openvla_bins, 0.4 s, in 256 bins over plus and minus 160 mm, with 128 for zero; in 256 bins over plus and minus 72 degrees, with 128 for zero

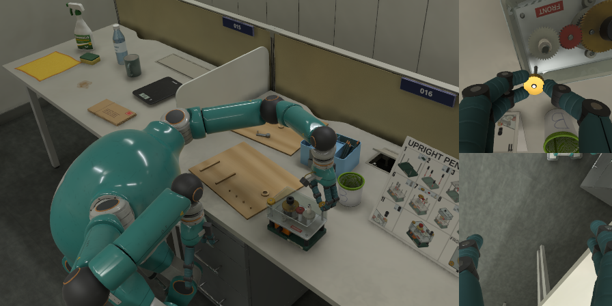R -78 269 1284, 7 80 59, 28 -59 76, 126, tips 0 -75 146, 12 74 147, -12 74 147. L 285 152 1561, 9 82 56, -50 -45 74, 15, tips 0 17 145, 12 -15 146, -12 -15 146. Base. Camera 1196, -7 -80 -59

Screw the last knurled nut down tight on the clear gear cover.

128 128 128 128 128 128 255 128 128 128 128 128 128 128 128 128 128 128 128 128 128 128 41 128 141 133 128 117 131 128 117 132 128 128 128
